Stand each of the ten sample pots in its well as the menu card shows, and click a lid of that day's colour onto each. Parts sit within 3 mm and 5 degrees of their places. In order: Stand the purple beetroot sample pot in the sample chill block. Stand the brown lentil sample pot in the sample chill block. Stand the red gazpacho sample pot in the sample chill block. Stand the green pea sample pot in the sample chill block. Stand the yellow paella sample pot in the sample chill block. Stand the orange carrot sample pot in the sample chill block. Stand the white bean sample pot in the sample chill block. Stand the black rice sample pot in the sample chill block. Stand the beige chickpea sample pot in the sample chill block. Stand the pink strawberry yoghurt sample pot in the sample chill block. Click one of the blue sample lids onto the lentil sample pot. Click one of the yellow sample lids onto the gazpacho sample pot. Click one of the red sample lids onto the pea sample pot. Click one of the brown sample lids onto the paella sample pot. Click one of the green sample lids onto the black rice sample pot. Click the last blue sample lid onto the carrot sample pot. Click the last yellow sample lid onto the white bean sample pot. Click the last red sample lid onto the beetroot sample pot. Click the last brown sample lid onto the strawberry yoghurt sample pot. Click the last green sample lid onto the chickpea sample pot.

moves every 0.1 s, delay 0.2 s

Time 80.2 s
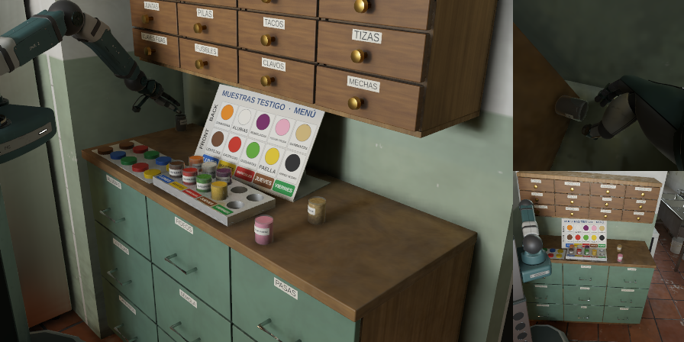C522 R428646748574563523470500595053t515513624i521581625m504581625e368553650

hold
hold
hold
R500510500
R500519500
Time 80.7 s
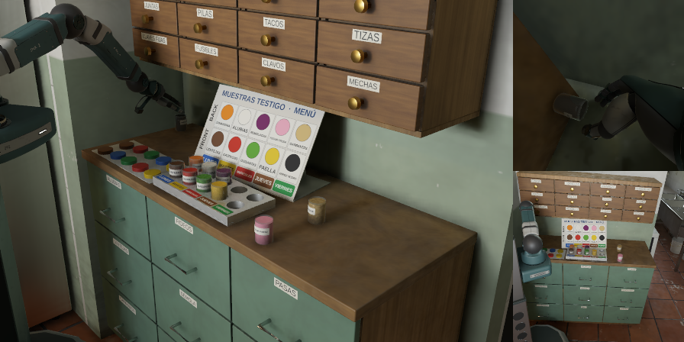C522 R429646749575562524469500595053t515513624i521581625m504581625e369554650

R500523500
R500519499t500507500i500494500m500494500
R499512499t500504500i500498500m500499500
R500506500t501516498i500491499m500495499
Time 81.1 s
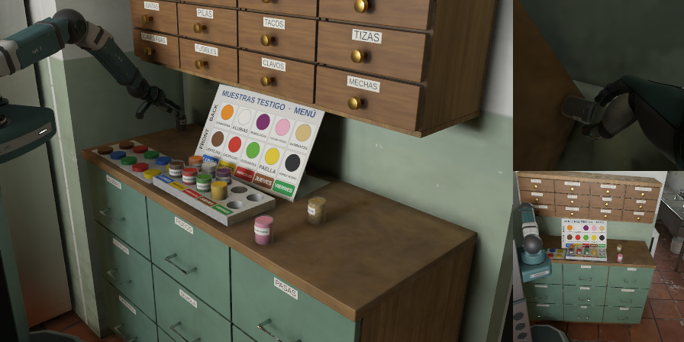C522 R429653749575562524469500595053t515513624i521581625m504581625e369559652

Rt500504500i500495500m500495500
Rt500498500i500499500m500496500
Rt500508499i500494499m500499500
Rt502524494i499486497m500496498
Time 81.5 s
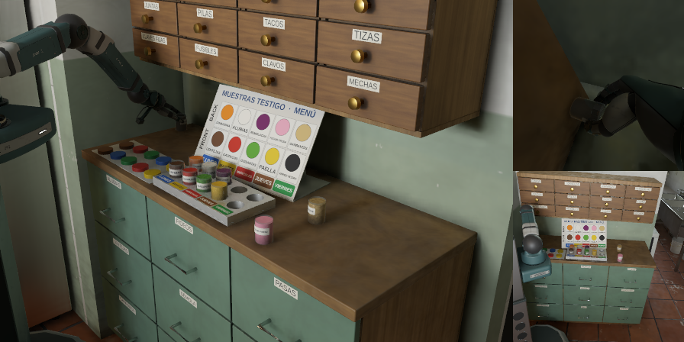C522 R429656749575562524470500595040t515521624i521576625m504576625e370561652

R499499499t504537488i499478494m501491497
R499490498i499477494m501489497
R500480496t504536487i499475493m501487497
R503471485501502500500m500487497
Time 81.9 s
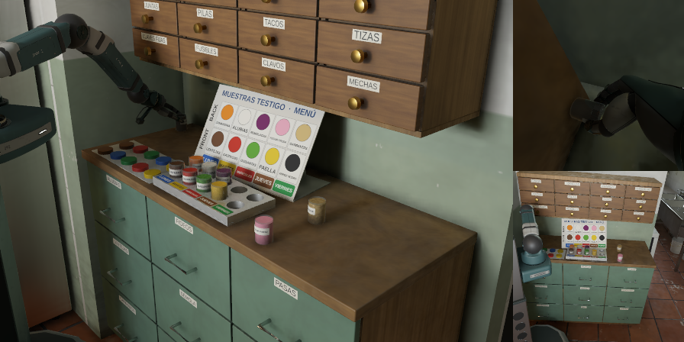C522 R429656749575562524469500595038t515522624i521575625m504576625e370561652

R505470472501503500500t504535487
R508473458500504500500t504533488i499477494m500489497
R510480449500505500500t503531489i500478494
R511485445500506500500t503529490i500479495m501490497
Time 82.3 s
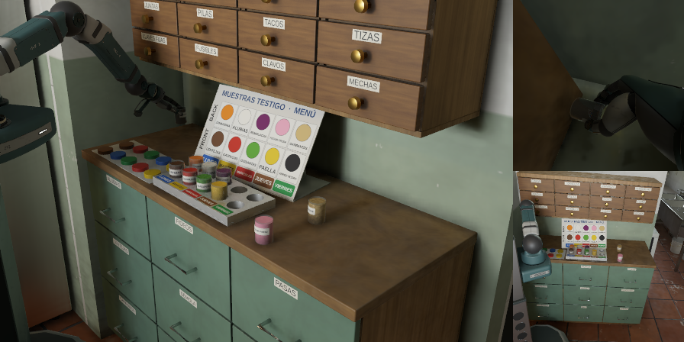C522 R430646743576561523471499596037t515522624i521574625m504575625e369550648

R513487443500507500500t502528491i499480495
R514489442500507500500t502527492i499481496m500491498
R515490442499508500500
R515491442499508500500t502526492
